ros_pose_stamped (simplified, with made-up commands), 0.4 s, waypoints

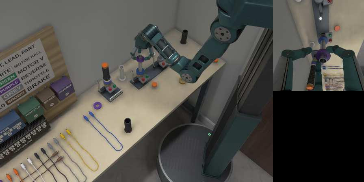R 447 -164 212, 15 5 -99, -34 94 0, 47, tips 0 -30 150, 29 17 152, -28 16 152. Base. Camera 210 829 1338, 15 -55 -82, -97 -24 -1
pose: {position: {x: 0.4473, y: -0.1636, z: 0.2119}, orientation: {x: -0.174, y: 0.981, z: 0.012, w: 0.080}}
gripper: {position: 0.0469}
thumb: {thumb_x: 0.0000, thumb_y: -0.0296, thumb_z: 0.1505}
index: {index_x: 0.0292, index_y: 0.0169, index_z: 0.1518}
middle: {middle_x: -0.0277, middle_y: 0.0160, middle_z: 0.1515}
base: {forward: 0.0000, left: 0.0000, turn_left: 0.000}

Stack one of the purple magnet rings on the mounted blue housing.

pose: {position: {x: 0.4483, y: -0.1640, z: 0.1870}, orientation: {x: -0.180, y: 0.977, z: 0.078, w: 0.086}}
gripper: {position: 0.0321}
thumb: {thumb_x: 0.0000, thumb_y: -0.0294, thumb_z: 0.1504}
index: {index_x: 0.0227, index_y: 0.0133, index_z: 0.1496}
middle: {middle_x: -0.0216, middle_y: 0.0123, middle_z: 0.1497}
base: {forward: -0.0001, left: 0.0000, turn_left: 0.000}
